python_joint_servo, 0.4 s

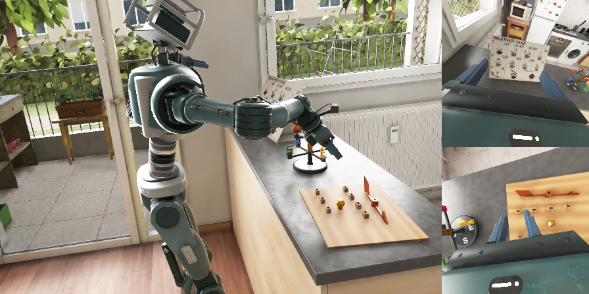R joints 95 68 -103 117 -125 63 65, 514 -307 152, 58 -5 -81, -9 -100 -1, 35. L joints -42 45 96 118 104 -73 159, 275 555 371, 95 -7 -29, -7 -100 0, 110. Torso joints 483. Base. Camera -75 -1347 612, 19 92 -33, 97 -23 -9
right.servo_j([1.655, 1.187, -1.795, 2.049, -2.174, 1.096, 1.132])
right.gripper.move(0.035)
left.servo_j([-0.726, 0.778, 1.671, 2.060, 1.815, -1.270, 2.780])
left.gripper.move(0.110)
torso.move(0.483)
base.move(0.000, 0.000, 0.000)

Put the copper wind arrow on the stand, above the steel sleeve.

right.servo_j([1.612, 1.236, -1.828, 1.773, -2.059, 0.893, 0.848])
left.servo_j([-0.725, 0.775, 1.668, 2.061, 1.814, -1.268, 2.777])
torso.move(0.484)
